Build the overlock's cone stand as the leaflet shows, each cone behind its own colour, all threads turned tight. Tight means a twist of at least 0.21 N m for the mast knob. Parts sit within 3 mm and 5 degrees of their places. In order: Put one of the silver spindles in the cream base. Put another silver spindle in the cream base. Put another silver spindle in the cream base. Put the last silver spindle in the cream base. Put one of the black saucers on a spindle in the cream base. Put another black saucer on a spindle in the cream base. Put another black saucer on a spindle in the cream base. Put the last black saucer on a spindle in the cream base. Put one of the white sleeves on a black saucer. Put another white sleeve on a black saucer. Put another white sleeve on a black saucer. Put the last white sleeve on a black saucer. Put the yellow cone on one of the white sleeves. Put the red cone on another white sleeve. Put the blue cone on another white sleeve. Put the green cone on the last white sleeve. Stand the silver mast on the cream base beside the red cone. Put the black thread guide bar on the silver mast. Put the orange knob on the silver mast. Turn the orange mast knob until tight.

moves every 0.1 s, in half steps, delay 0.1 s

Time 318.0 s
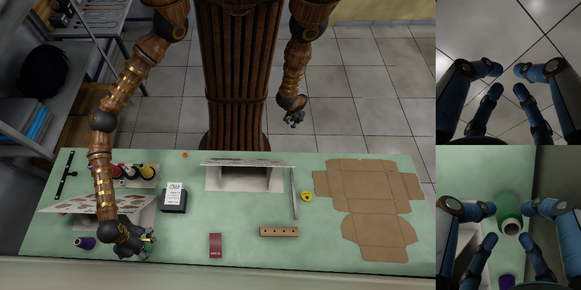C563 R395783265504600491426497433057t500462679i538500678m500539679r462500678e375688370 L620891494500600500400500505029t500524678i525500679m500475679r475500679e573746440

hold
hold
hold
Rt500503500i498500501m500497500r502500501
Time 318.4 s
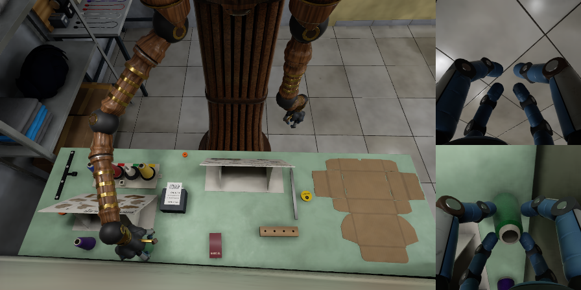C563 R395784264504599491426497433057t500462679i538500678m500539679r462500678e375688370 L620891494500600500400500505029t500524678i525500679m500475679r475500679e573746440

Rt500509500i493500501m500491500r507500501
Rt500512500i489500500m500488500r511500500
Rt500504498i495500498m500495498r505500498
Rt500511495i484500493m500485493r516500493
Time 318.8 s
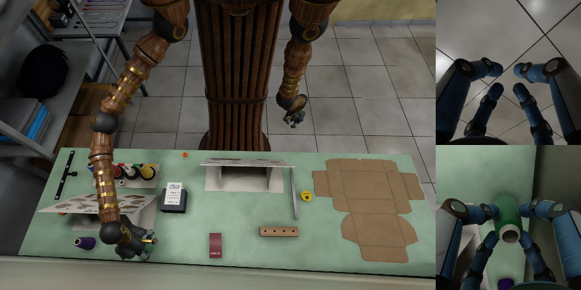C563 R395784264504599491426497433040t500471679i531500679m500531679r469500679e375688370 L620891494500600500400500505029t500524678i525500679m500475679r475500679e573746440

Rt500517490i475500486m500475485r525500486
R501494503t500523488i469500482m500469482r531500482
R499472506i470499482m500469482r531500482
R496446514r531501482
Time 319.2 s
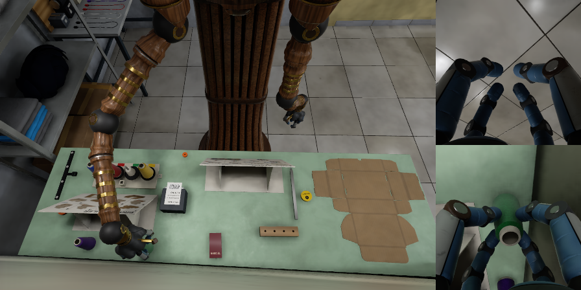C563 R395784264504599491426497433036t500473677i527501677m500528677r472499677e375688371 L620891494500600500400500505029t500524678i525500679m500475679r475500679e573746440

R493420521t500521488m501469482
R492402523e459462519
R492398523e460456515
R492406523e468462512
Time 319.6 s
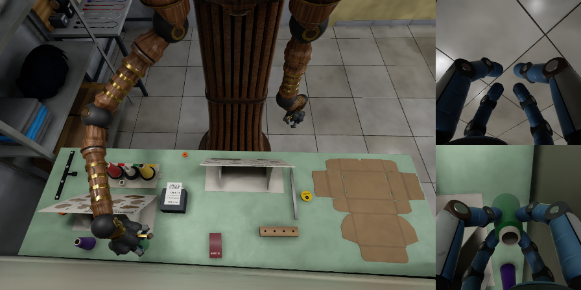C563 R393766268504599490426496433035t500473677i527501677m499528677r472499677e365681377 L620891494500600500400500505029t500524678i525500679m500475679r475500679e573747440

R495426517e479470508
R497446512
R499450508503498499500
R497442507503496499500
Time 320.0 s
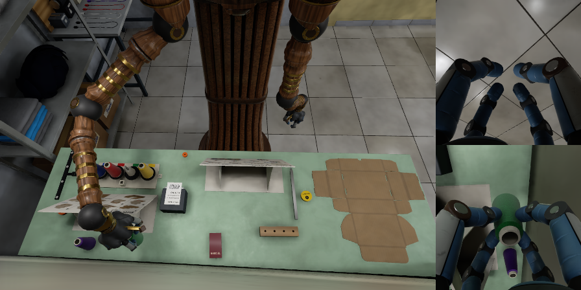C563 R392751272504599490426496433035t500473677i527501677m499528677r472499677e360675379 L620891494500600500400500505029t500524678i525500679m500475679r475500679e573746440

R491422511500494500500i471498483m502470483r531502482e481464503
R484404517500490500500e474452508
R476396524500486500500e470444513
R473398532500482500500
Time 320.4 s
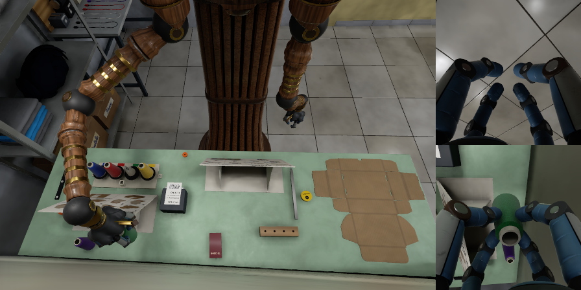C563 R389733274504599491430496428036t500473677i527500677m500528677r472500677e355666382 L620891494500600500400500505029t500524678i525500679m500475679r475500679e573746440

R467408540503476499500
R463420549503470499500
R461444559500466500500e467470549
R462466566500464500500
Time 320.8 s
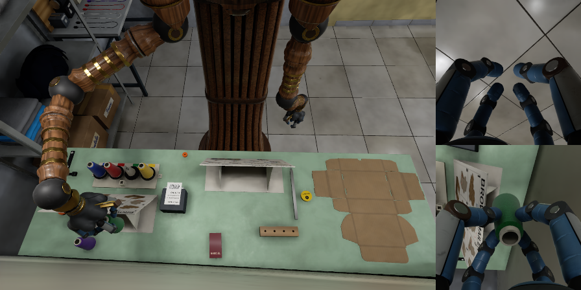C563 R382716282506599492443496418036t500473677i527500677m500528677r472500677e349659388 L620891494500600500400500505029t500524678i525500679m500475679r475500679e573746440

R467484571503464499500
R471498570503464499500
R477510571502462501500e480506559
R481516573502462501500e481504562
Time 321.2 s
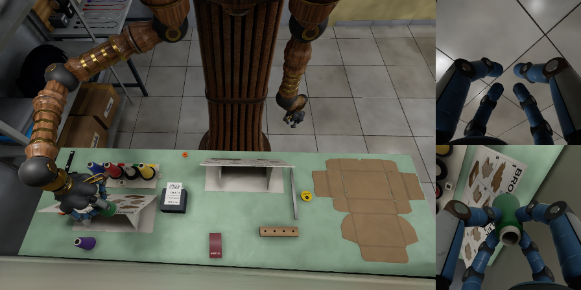C563 R373713299508599494472496404036t500473677i527500677m500528677r472500677e342658405 L620891494500600500400500505029t500524678i525500679m500475679r475500679e573746440

R485522574503464499500i470498482e485512563
R486530575503464499500e490518563
R488534576500464500500e492520567
R491534575500464500500e494518567
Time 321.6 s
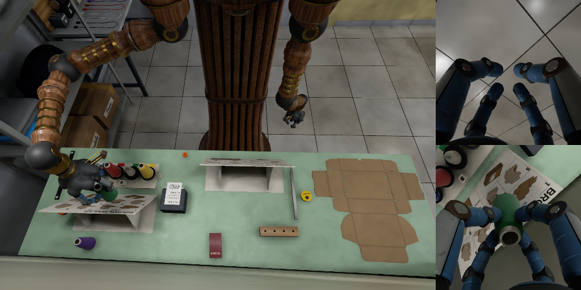C563 R369719315509599497500497400036t500473677i527500677m500528677r472500677e339662420 L620891494500600500400500505029t500524678i525500679m500475679r475500679e573746440

R493536576502464501500e496516564
R493536576502464501500e498514565
R493536576501464498500e500514568
R492536577501464498500e503512567
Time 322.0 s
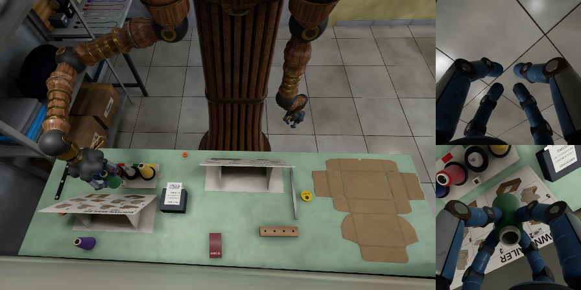C563 R367728332510600499528496404036t500473677i527500677m500528677r472500677e339666436 L620891494500600500400500505029t500524678i525500679m500475679r475500679e573746440

R490536577502464501500e504510565
R489536574502464501500e505506563
R489534569502464501500
R487530564500468500500
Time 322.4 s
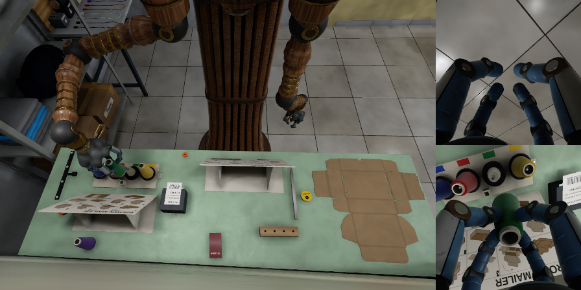C563 R364737348510600502554497416036t500473677i527500677m500528677r472500677e340667451 L620891494500600500400500505029t500524678i525500679m500475679r475500679e572747440

R492522549500476500500
R494512532502486501500
R497504516502494501500
hold
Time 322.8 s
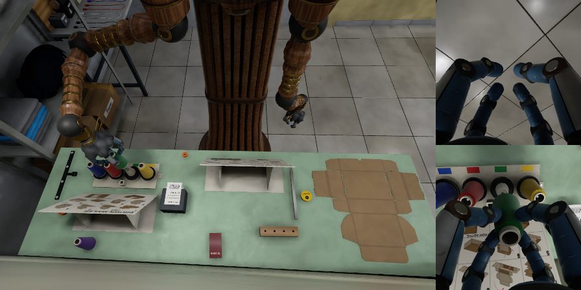C563 R362741358509600504567497426036t500473677i527500677m500528677r472500677e341668458 L620891494500600500400500505029t500524678i525500679m500475679r475500679e572747440

hold
hold
R502520501
R502546501
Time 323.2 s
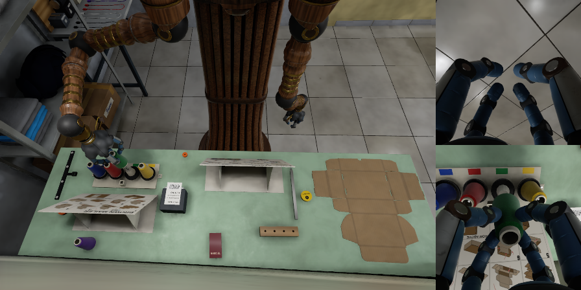C563 R362741358509600504567497426036t500473677i527500677m500528677r472500677e341668458 L620891494500600500400500505029t500524678i525500679m500475679r475500679e572747440

R503568499501500503500e509528495
R503582499e510532491
R504588500i470497481m503471483
R504582500499500502500
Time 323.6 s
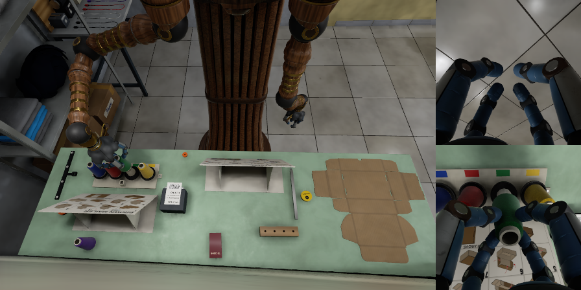C563 R362756358508600505567498426036t500473677i527500677m500528677r472500677e343674457 L620891494500600500400500505029t500524678i525500679m500475679r475500679e572746440

R502564501
R502546501
R502532501
R504526502499500502500
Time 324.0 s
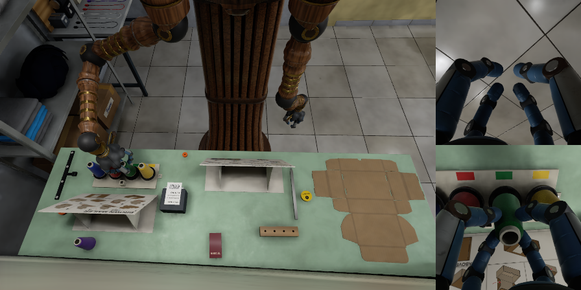C563 R362773358508600505567498426036t500473677i528500677m501528677r472500677e346683455 L620891494500600500400500505029t500524678i525500679m500475679r475500679e572747440

R502514501
hold
R501498503
hold
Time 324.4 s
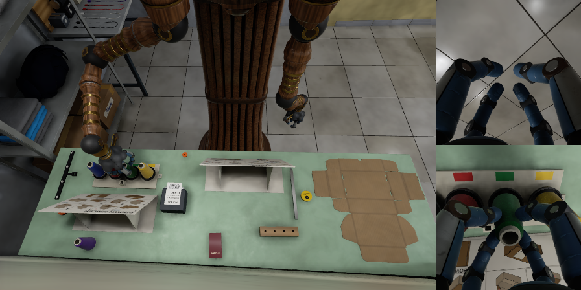C563 R362776357507600505567499426036t500473677i528500677m501528677r472500677e347684455 L620891494500600500400500505029t500524678i525500679m500475679r475500679e572747440

Rt500516491i476498486m501477488r523500487
Rt500506497i491499496m500492496r508500496
Rt500499500i501500500m500501500r499500500
Rt500499500i501500500
Rt500498500i501500500m500501500r499500500
Rt500498500i502500500m500502500r498500500
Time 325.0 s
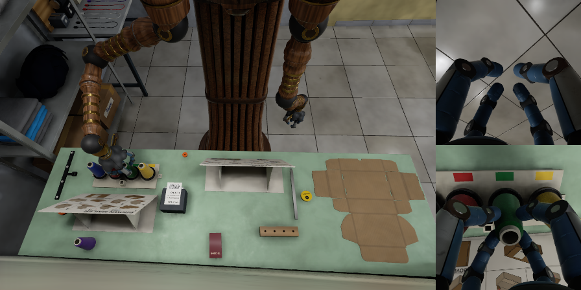C563 R362775358507600505567499426040t500470678i530500677m500530677r470500678e347684456 L620891494500600500400500505029t500524678i525500679m500475679r475500679e572747440

Rt500494500i506500500m500506500r494500500
Rt500493501i509500501m500509501r492500501
Rt500494501i507500501m500507501
Rt500496501i504500501
R502496501
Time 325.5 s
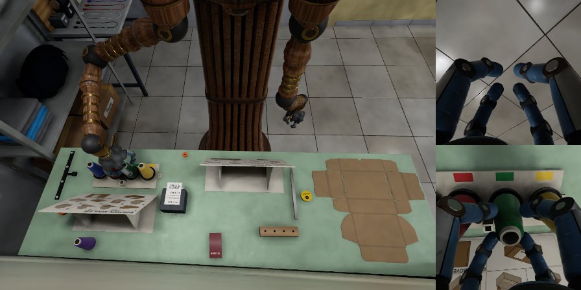C563 R362776358507600505567499426054t500463679i537500678m500537678r463500678e347684455 L620891494500600500400500505029t500524678i525500679m500475679r475500679e572747440

R502480501
R502466501
R502464501
R502470501
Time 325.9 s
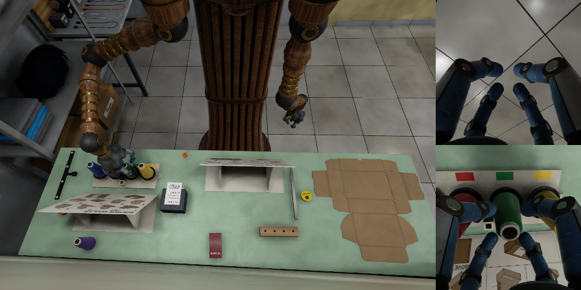C563 R362771358507600505567499426057t500462679i538500678m500538678r462500678e346681456 L620891494500600500400500505029t500524678i525500679m500475679r475500679e572747440

R502482501
hold
hold
hold
hold
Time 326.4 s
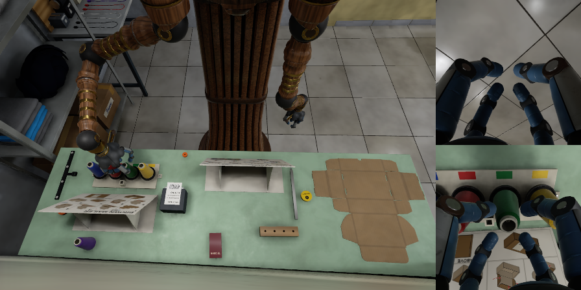C563 R362768358507600505567499426057t500462679i538500678m500538678r462500678e345680456 L620891494500600500400500505029t500524678i525500679m500475679r475500679e572747440

Rt500496501i506500503m500504502r494500502
Rt500479506i528500506m500521506r478500505
Rt500456506i560500503m500545506r428500500
Rt500441500i588500486m500559500r415500489
Rt500453495i574500480m499553495r427500481
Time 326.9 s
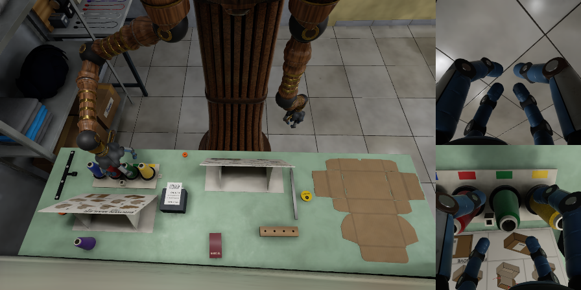C563 R362768358507600505567499426138t500420685i593500684m501577685r403500683e345680456 L620891494500600500400500505029t500524678i525500679m500475679r475500679e572747440

Rt500471494i550500476
Rt500486496i522500485r483500490
Rt500493498i512500490m500504498r487500490
Rr489500491
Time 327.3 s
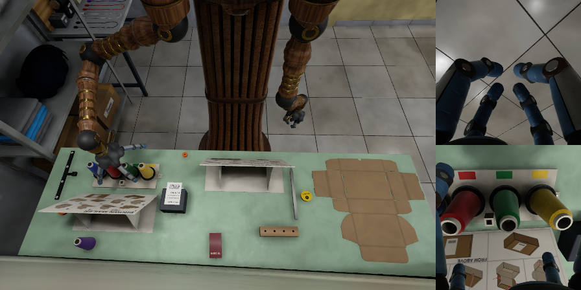C563 R362768358507600505567499426196t500390679i643500660m500609679r363500664e345680456 L620891494500600500400500505029t500524678i525500679m500475679r475500679e572747440

Rt500501500r491500493
R515492500t500510500m500495500
R535484500500498500500t500514500m500489500
R559472500499496502500t500512500m500488500e495492491
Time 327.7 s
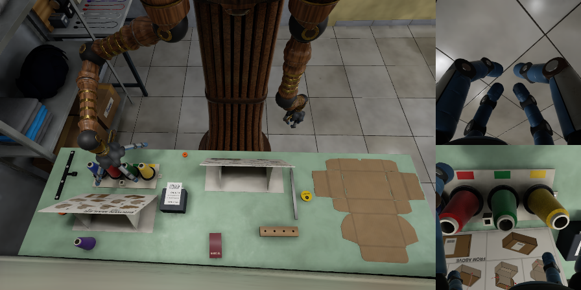C563 R364767358507600505567498426192t500395679i646500657m500606679r353500657e345680456 L620891494500600500400500505029t500524678i525500679m500475679r475500679e572747440

R583462500499494502500t500508500m500489500
R597458499500492500500t500505500m500489500
R602460497500492500500t500504500m500489500
R602460497500494500500t500505500m500489500
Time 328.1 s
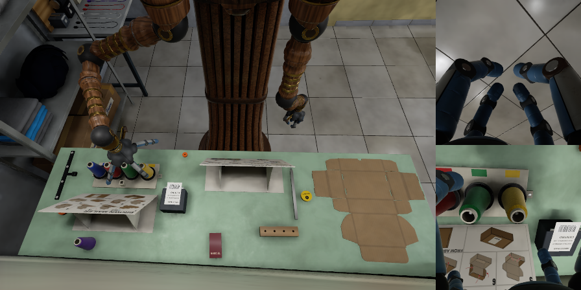C563 R382759357506600504571499429166t500406679i646500657m500592679r354500657e345680453 L620891494500600500400500505029t500524678i525500679m500475679r475500679e572747440

R601458499500494500500t500507500m500489500
R601458499501492498500t500508500m500489500
R602458497501492498500t500508500m500489500
R602458497500492500500t500508500m500488500
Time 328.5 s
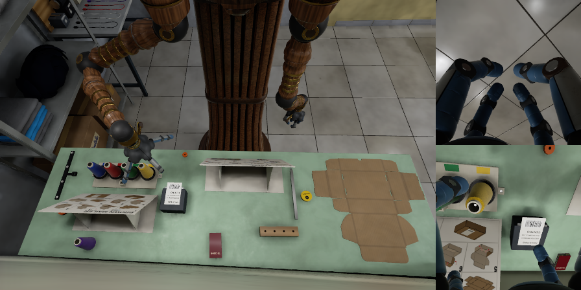C563 R408749356505600504575499433142t500416679i646500657m500577679r354500657e345683439 L620891494500600500400500505029t500524678i525500679m500475679r475500679e572747440

R602458497500492500500t500508500m500488500e497484409
R601458499500494500500t500508500m500488500e494464395
R601458499500492500500t500508500m500488500e507482396
R602460497501492498500t500508500m500495500e517480387
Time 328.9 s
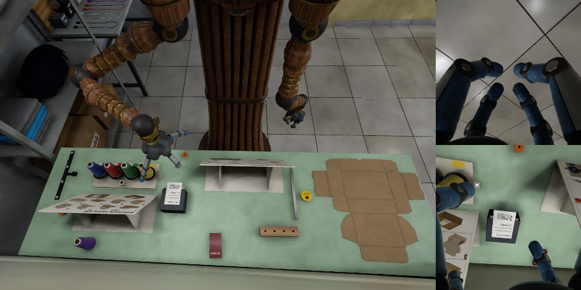C563 R430740356504600504578500438118t500426679i646500657m500563679r354500657e346679416 L620891494500600500400500505029t500524678i525500679m500475679r475500679e572747440

R604462498501492498500t500510500m500495500e522466376
R606468499500492500500t500512500e537484376
R606476499500492500500t500507500m500499500e554508384
R607486499498492499500t500506499i498500502m500489498r502500501e568520390
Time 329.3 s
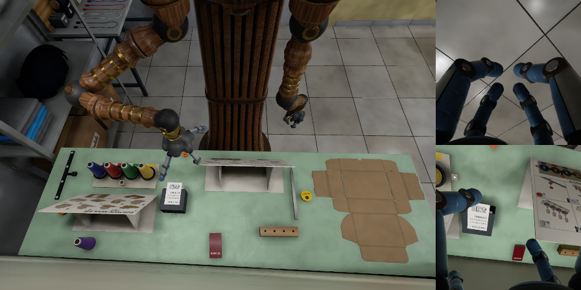C563 R453733355503600504582500442101t500438679i646500657m500559679r354500657e355676388 L620891494500600500400500505029t500524678i525500679m500475679r475500679e572746440

R609494500498492499500t500502500i500501500m500499500r501500500e577522394
R610498498498494499500t500505499i500500501m500494499r501500500e587520398
R608498498500492500500t500502500i501500499m500504500r498500499e588492395
R607498499500492500500m500503500e590470396
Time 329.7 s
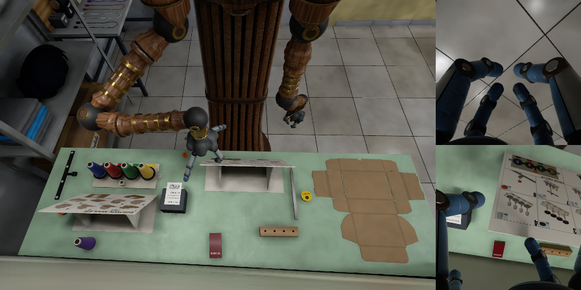C563 R477732355502600504585500447092t500442678i646500657m500554678r355500658e374678364 L620891494500600500400500505029t500524678i525500679m500475679r475500679e572746440

R607498499498492499500e597482410
R609500500499492497500i503500497e602502427
R607498499499492497500e606506438
R606498499498492499500e608504445
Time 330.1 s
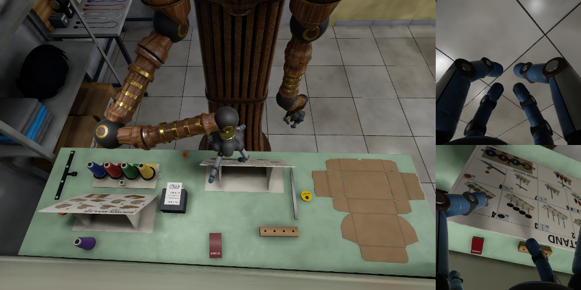C563 R501732354501600504588501452096t500442679i643500660m500557678r354500657e398676346 L620891494500600500400500505029t500524678i525500679m500475679r475500679e573746440

R607500499498492499500e609502452
R607500499497492497500e607500462
R606498497497492497500i504500496e606498468
R606500499498494499500e606494473
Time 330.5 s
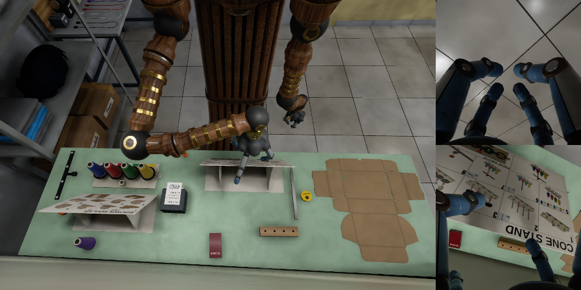C563 R523732354501600503590501457096t500442679i643500660m500557678r354500657e417676338 L620891494500600500400500505029t500524678i525500679m500475679r475500679e573746440

R606500499498494499500e607492480
R605504496497492497500e602494488
R605510496497492497500e599494494
R600520496496492498500e597494499
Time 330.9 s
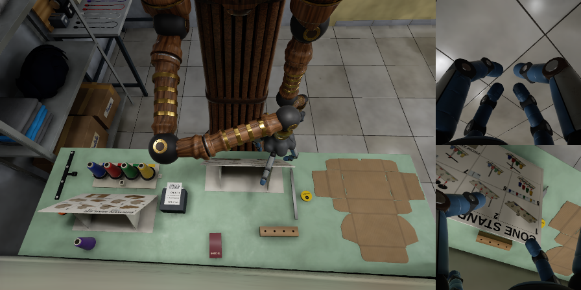C563 R550733353500600502593501462096t500442679i643500660m500557678r354500657e448674333 L620891494500600500400500505029t500524678i525500679m500475679r475500679e572747440

R598530495496492498500e593500506
R596540496499494497500e588506513
R593546497499494497500e586508518
R592548495497494497500e584508522
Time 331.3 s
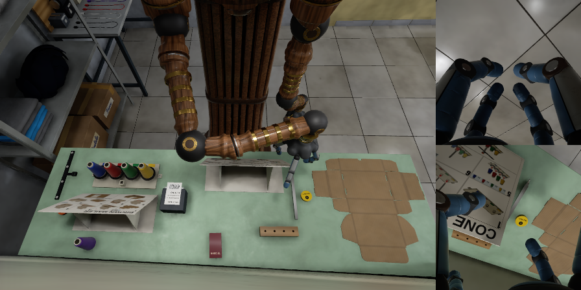C563 R569741353499600502594502466096t500442679i643500660m500557678r354500657e465674334 L620891494500600500400500505029t500524678i525500679m500475679r475500679e572747440

R592548495495494496500e585508527
R589548496497494497500e582520536
R585546496497494497500
R570540496497494497500
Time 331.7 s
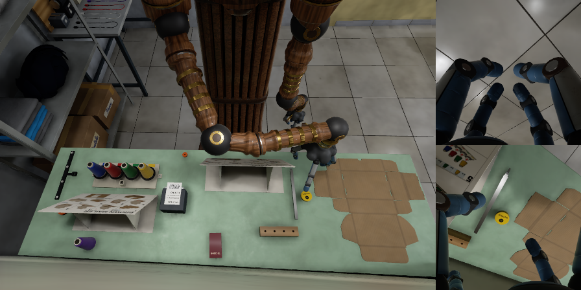C563 R590752352498600502596502471096t500442679i643500660m500557678r354500657e485676341 L620891494500600500400500505029t500524678i525500679m500475679r475500679e572747440

R548526495497496497500
R526514496
hold
R497500497
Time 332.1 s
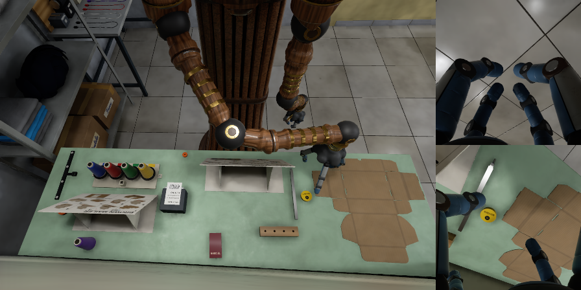C563 R600757352499600501596501473096t500442679i643500660m500557678r354500657e497678347 L620891494500600500400500505029t500524678i525500679m500475679r475500679e572746440

hold
R498498499498500499500
R497510501
R496530500
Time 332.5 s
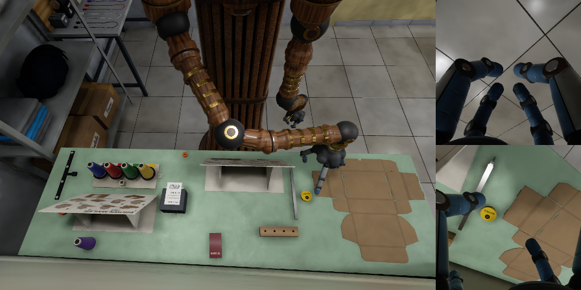C563 R600758351500600500596500473096t500442679i643500660m500557678r354500657e496678347 L620891494500600500400500505029t500524678i525500679m500475679r475500679e572746440

R492554499
R490574498e500528515
R488586497e503532519
R490592498e503538523
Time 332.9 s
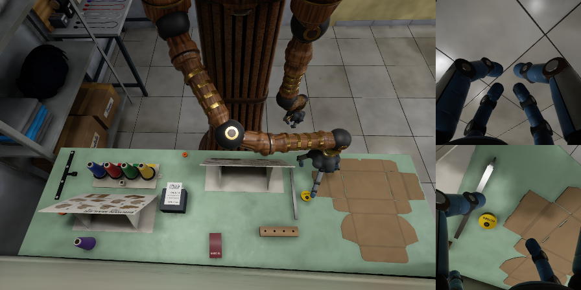C563 R598774350499600500596501473096t500442679i643500660m500557678r354500657e496684351 L620891494500600500400500505029t500524678i525500679m500475679r475500679e572746440

R489586500e503536523
R487570499498502499500e500530520
R483552499e494524513
R479540502e488520508
